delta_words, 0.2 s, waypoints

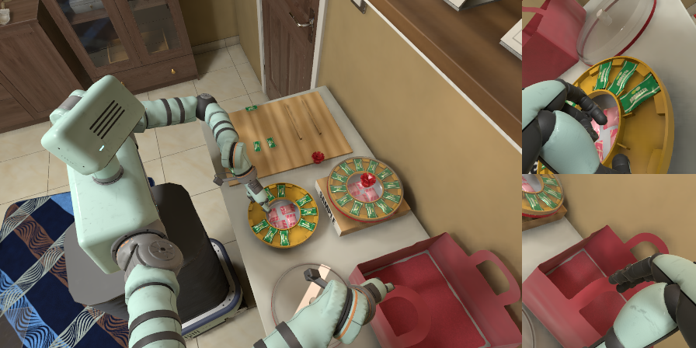R 177 697 139, 0 100 0, 90 0 43, 81, tips 13 -10 103, 18 89 104, 3 90 105. L -50 887 457, 1 100 0, -72 1 70, 22, tips 13 -15 91, 13 -64 91, 5 -37 60. Base. Camera 955, -4 84 55, 100 5 0

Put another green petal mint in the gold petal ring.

R away 1 tipaway 0i500500500 L left 3 down 1 away 60 ccw 10 close 1t500501500i500500500m500500502 B500500500
